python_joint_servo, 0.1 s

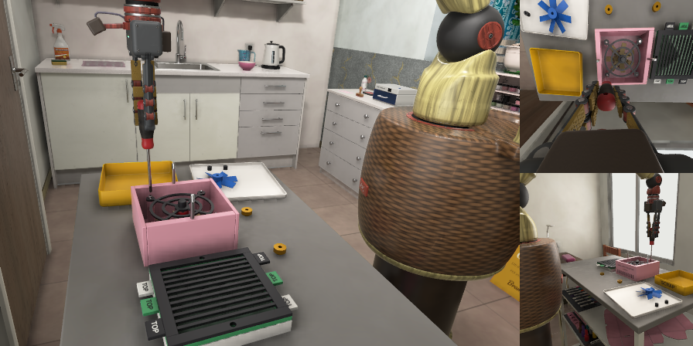R joints -10 30 25 70 0 54 166, 707 124 247, 0 0 -100, -41 91 1, 29. Torso joints 366. Camera 510 848 434, -4 -93 -37, -100 2 7
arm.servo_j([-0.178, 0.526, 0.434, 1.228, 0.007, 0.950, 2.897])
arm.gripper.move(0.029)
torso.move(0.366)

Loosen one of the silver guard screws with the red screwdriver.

arm.servo_j([-0.178, 0.528, 0.441, 1.232, 0.005, 0.930, 2.899])
arm.gripper.move(0.021)
